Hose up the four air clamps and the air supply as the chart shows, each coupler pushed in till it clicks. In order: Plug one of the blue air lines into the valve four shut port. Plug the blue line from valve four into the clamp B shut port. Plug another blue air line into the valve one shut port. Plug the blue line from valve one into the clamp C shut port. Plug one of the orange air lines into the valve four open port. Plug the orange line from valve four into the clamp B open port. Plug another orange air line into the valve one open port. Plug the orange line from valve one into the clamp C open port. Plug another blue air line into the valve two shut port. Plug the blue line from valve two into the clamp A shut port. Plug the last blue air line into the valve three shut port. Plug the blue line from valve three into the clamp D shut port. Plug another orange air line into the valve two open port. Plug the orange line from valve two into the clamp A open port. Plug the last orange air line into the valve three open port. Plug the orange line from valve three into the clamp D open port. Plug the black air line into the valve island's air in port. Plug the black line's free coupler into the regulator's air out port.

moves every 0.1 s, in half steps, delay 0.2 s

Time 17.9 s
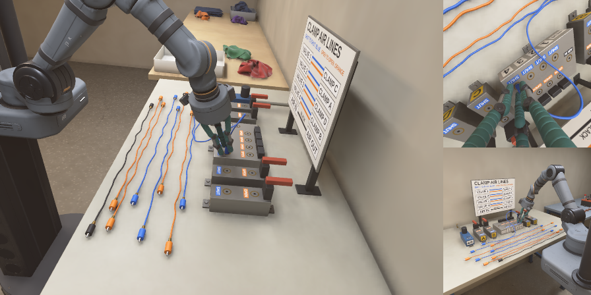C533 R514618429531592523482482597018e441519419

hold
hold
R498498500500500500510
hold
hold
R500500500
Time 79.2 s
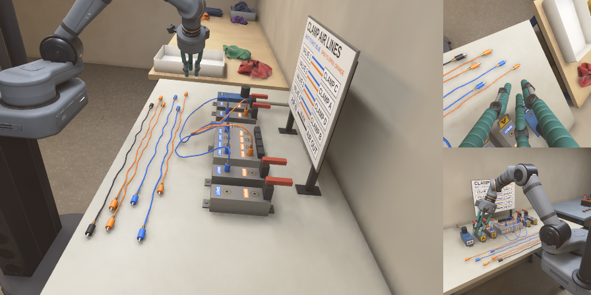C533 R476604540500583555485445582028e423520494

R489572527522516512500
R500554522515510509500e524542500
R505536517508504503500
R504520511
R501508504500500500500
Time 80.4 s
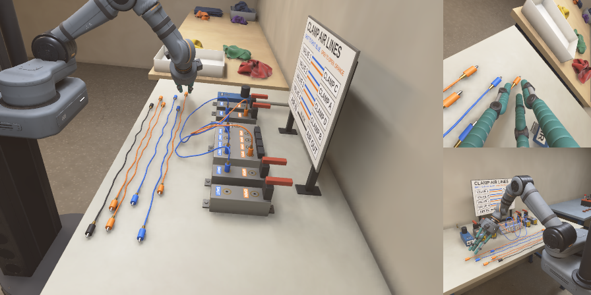C533 R474623548501571571501429571028e430532494

R498534534
R499528518
R501522506500500498472
R500514500
hold
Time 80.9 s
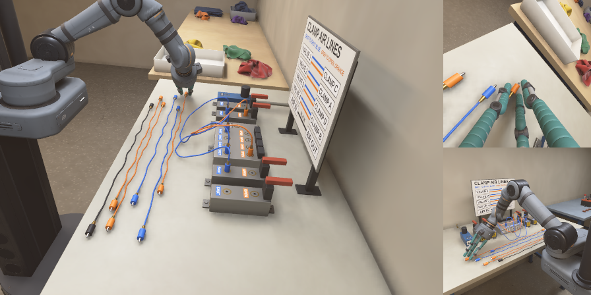C533 R474630556501571571501429570028e432537499

hold
hold
R500502502
hold
hold
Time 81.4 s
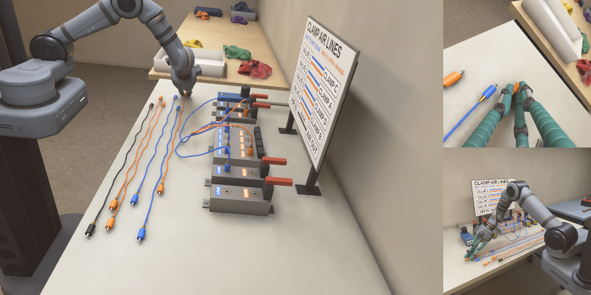C533 R474631556501570571501429570018e432537499

hold
R503482494498500500500
R506458487496498499500
R508436477490496496500
R511422473483492493500
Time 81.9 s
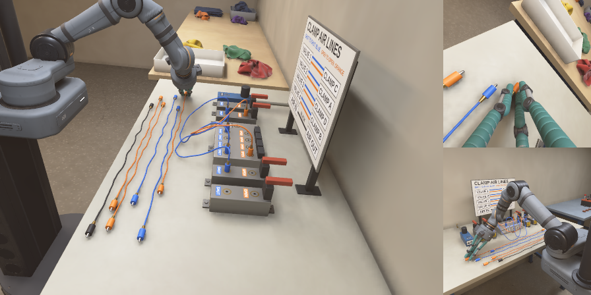C533 R475628555502571570501430571017e430534498

R513406468474486488500
R519394461466482484500
R527392448464482484500
R537400435462482484500
R552418421462482484500
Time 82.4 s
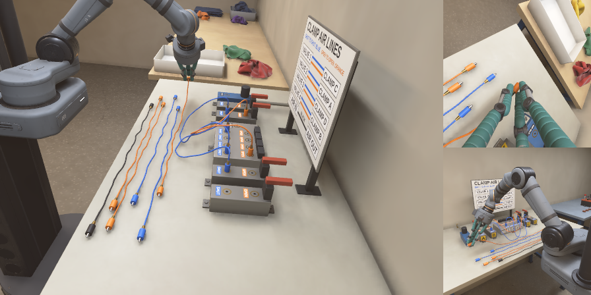C533 R478604546503585553486448584017e421518497

R562434407460482483500
R570454398460482483500e538508492
R575470393460482483500
R577482393461480481500
R579490391461480481500
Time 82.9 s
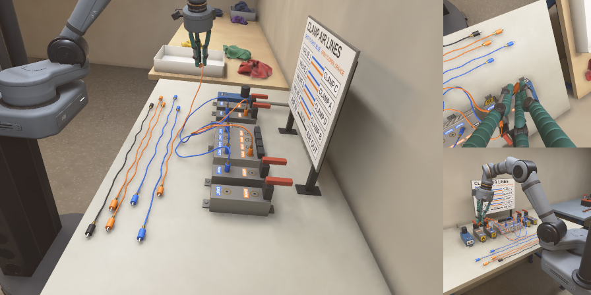C533 R492585522511597520466485593017e427517495

R577498391461482481500
R577504391461482481500
R577508393461482481500
R578512395461482481500
R576518395461482479500
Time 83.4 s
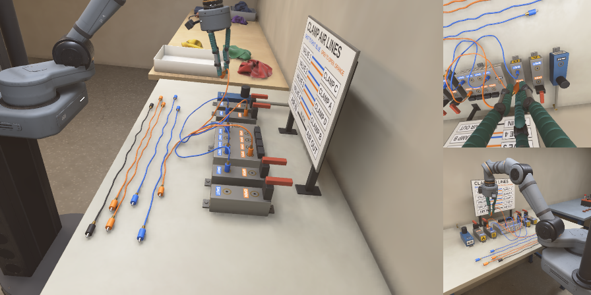C533 R512584492526596487451525583017e436520491

R572528398461480479500e509520495
R558550416463482482500e503530505
R542570442466484482500e500536512
R521582473472486485500e494544521
R503582496480488489500e490548525
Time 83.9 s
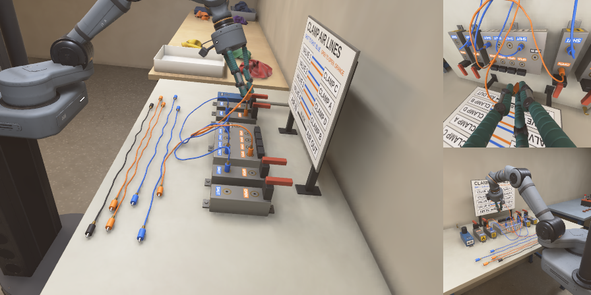C533 R530593466545581461446559560017e439527490

R497566506487492494500e493540519
R495548503e503526509
R498530500498500500500e503516505
R500516500e500508502
R500506502e502502500
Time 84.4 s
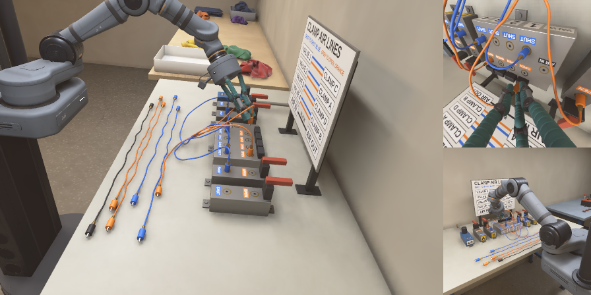C533 R532610464553571454446570547017e438535494

R498504500
hold
hold
hold
hold
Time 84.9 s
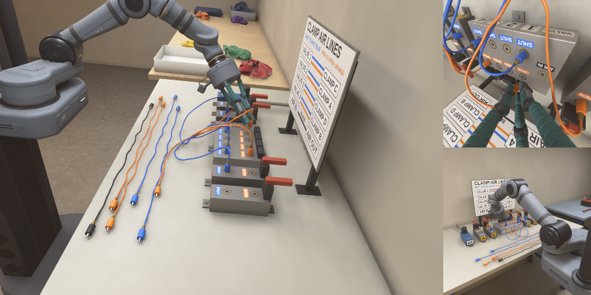C533 R532612464553571454447570547017e439536494

hold
hold
R498508498
R497516495502500500500
R497518495502500498500
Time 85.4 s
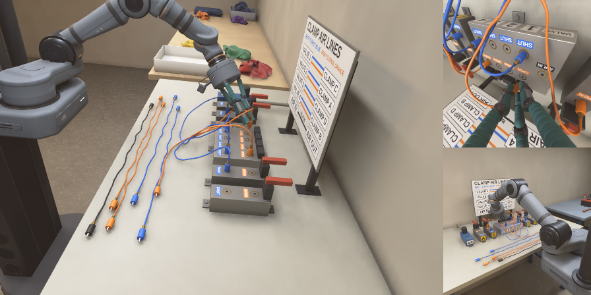C533 R532612464553571454447570547017e439536494

R496516497
R498512500
R500510500
R502510500
R500512500
